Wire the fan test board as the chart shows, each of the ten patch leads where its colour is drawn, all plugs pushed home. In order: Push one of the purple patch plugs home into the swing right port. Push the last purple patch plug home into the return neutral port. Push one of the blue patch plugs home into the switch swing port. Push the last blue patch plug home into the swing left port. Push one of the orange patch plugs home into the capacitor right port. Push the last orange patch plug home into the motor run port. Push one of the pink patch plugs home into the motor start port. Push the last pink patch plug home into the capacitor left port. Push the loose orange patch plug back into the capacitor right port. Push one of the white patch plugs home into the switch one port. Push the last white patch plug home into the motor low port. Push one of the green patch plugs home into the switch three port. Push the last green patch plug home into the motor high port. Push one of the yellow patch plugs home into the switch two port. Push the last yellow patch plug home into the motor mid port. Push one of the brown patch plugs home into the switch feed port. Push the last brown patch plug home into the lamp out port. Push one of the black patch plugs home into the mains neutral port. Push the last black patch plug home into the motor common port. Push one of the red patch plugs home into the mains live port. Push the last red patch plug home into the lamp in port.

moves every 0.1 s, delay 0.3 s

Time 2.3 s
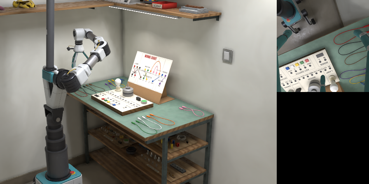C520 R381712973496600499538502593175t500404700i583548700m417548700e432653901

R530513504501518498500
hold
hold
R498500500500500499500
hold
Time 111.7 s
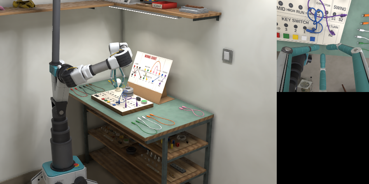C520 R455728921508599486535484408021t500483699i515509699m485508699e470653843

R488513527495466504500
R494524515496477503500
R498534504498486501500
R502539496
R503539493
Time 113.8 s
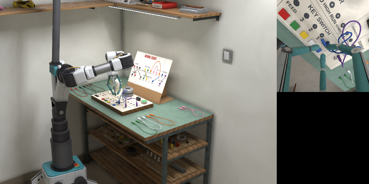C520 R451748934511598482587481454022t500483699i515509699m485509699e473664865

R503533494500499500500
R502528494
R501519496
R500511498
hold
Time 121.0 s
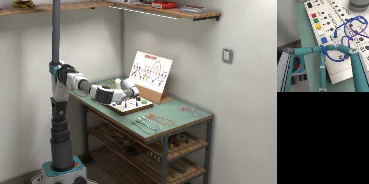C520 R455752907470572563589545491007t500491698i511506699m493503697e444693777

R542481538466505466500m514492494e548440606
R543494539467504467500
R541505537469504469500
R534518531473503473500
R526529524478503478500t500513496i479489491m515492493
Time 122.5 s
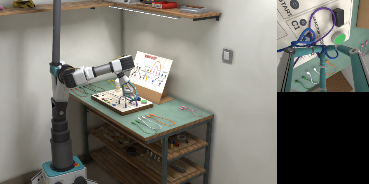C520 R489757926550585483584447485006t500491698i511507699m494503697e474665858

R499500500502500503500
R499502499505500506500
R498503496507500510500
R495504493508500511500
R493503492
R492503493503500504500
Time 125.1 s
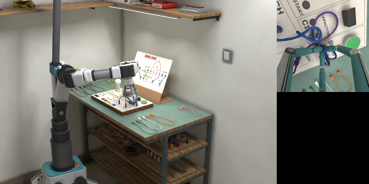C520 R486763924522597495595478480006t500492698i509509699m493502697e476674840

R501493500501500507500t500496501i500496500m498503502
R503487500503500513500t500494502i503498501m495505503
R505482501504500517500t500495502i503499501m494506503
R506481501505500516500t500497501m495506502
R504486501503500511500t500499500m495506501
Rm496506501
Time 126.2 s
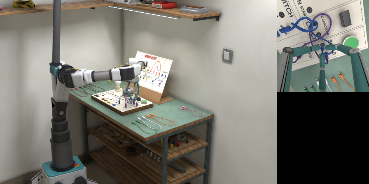C520 R487757924500600500598500479017t500485700i513507700m486507700e476676836

Rt500505500i495497500m505498500
Rt500501500i495497500m505498500
Rt500504498i495497498m505498498
Rt500509497i489494495m510494496
Rt500512496i487493494m513493494
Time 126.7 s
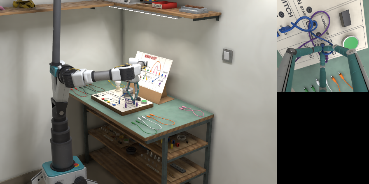C520 R487757924500600500598500479004t500491700i507504700m492504700e476676836

R498501500
R498504500
R499507500m512493495
R499511500
R500514500
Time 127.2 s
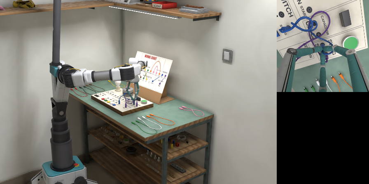C520 R487757924500600500598500479002t500493700i506503700m494504700e476676836

R500516499
R500514499
R500516499
hold
hold
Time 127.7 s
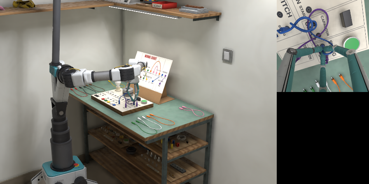C520 R487759924501600500598499479002t500493699i506504700m494504700e476677836

hold
R500511498t500509497i489493496m511493496
R500508498i490494497m510494497
R500503498t500508498
R500498498i490495497e499495498
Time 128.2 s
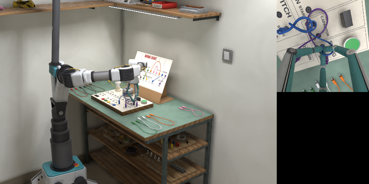C520 R487759924501600500598499479001t500493699i505503699m493504699e476678836

R499493498t500505498i494497498m506497498e499495498
R499488499t500502499i499500499m502499499e499494498
R499479499t500493500i507505500m493504500e498492496
R499469500t500491499i509506499m491506500
R498459500t500491500
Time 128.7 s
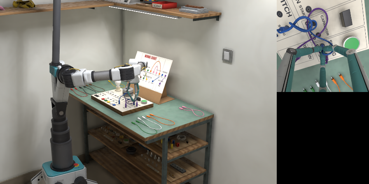C520 R487758924500600500598500479002t500491700i506503700m494503699e476676836

R497454501t500497500i505503500
R498447501i501501500m499500500
R498445501t500501500
R498452501
R498464501
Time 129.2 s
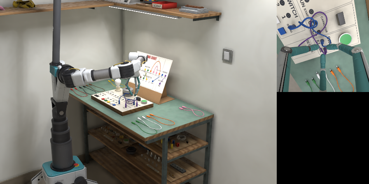C520 R488744924500600500598500479023t500482699i516509699m485509699e475671836

R499480500
hold
hold
hold
R498496501
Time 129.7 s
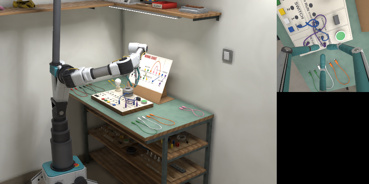C520 R488727924500600500598500479023t500482699i516509699m484509699e473664836

R498492501e498494498
R498488501e498493501
R498487500
R499487500
R499488500
hold
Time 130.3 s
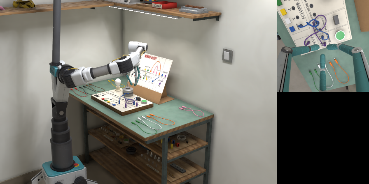C520 R487725924500600500598500479023t500482699i516509699m484509699e472662837

R498495501
hold
hold
B502496504
B507485515
B513470529
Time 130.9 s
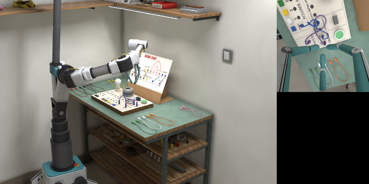C520 R488721924500600500598500479023t500482699i516509699m484509699e472661837

B519458541
B522452546
B522455544
B517465536
B510481522
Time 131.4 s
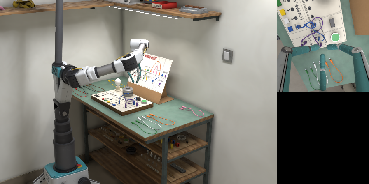C520 R493721929501600499599499486023t500482699i515509699m484509699e484661839

hold
hold
hold
hold
hold
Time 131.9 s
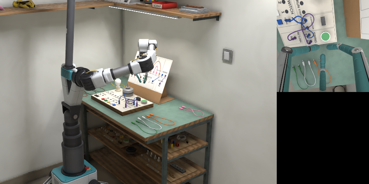C520 R504722931500600500600500497023t500482699i515509699m484509699e503660845

hold
hold
hold
hold
hold
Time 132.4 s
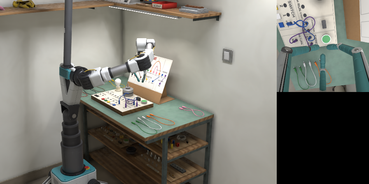C520 R502721933500600500600500497023t500482699i515509699m484509699e502661845

R500500495 B500500500
R502501487500498500500
R505504474500495500500
R507505464500490500500
R510508452500484500500
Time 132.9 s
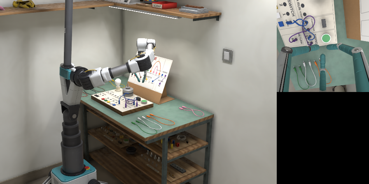C520 R502721932500600500600500497023t500482699i515509699m484509699e502661844

R513510443500479500500
R515515438500473500500e494520440
R514520438499469500500e491521441
R512528444499466500500e489522446
R510536452499465500500
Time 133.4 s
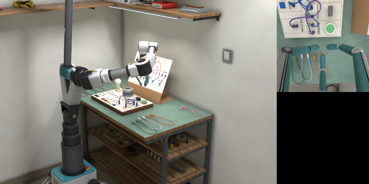C520 R507724916500600500599500513023t500482699i515509699m484509699e503665828

R508545462499467500500
R507551469499470500500
R504550477500476500500
R503545483500482500500
R501533489500488500500
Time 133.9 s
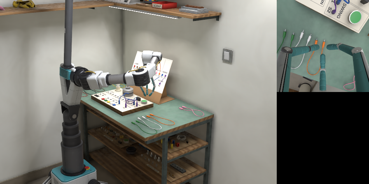C520 R513738893500600500582500558023t500482699i515509699m484509699e499675805

R500524494
R499512497
R499505499
R499500500500500499500
hold
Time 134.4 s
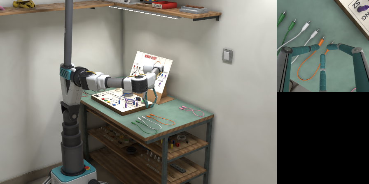C520 R515756885500600500564500577023t500482699i515509699m484509699e496683798

hold
R499505500500500500500
R499514499
R499526499e500505500
R499534498
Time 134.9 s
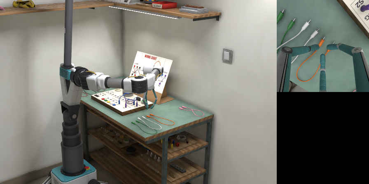C520 R515758885500600500563500577023t500482699i515509699m484509699e496683798

R499534499
R499529499
R499519500
R499511500
R498505500
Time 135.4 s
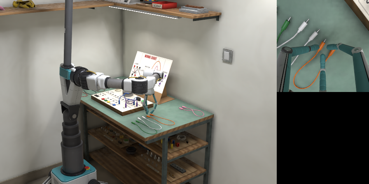C520 R515770884500600500563500577023t500482699i515509699m484509699e497686798

hold
hold
hold
hold
Rt500503500i499499500m502499500
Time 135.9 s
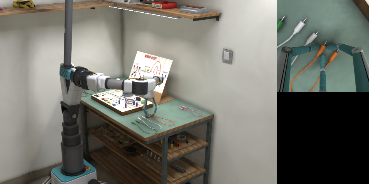C520 R515774884500600500563500577023t500483699i515509699m485509699e497687798

R499500501t500505500i497498500m504498500
hold
Rt500501500i497498500m504498500
R499500501i497498501m504497500
Ri496498500m499500500
Rt500501500i496497500m499500500
Ri495497500
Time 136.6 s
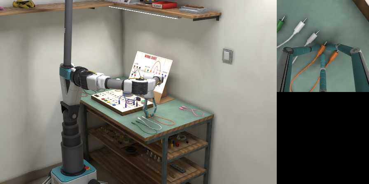C520 R515774884500600500563500577017t500484700i513508699m488507700e497687799

hold
Ri494497500
Ri494496499
Ri493496499
Rt500504499i495497498m503498499
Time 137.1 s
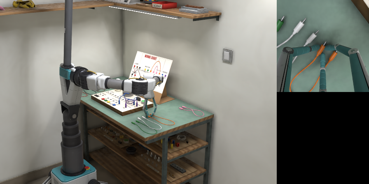C520 R515774885500600500563500577016t500484700i511506700m487507700e497687799

Rt500508497i491494496m508496497
hold
Rm505496498
R499500499i492494497m504496499
hold
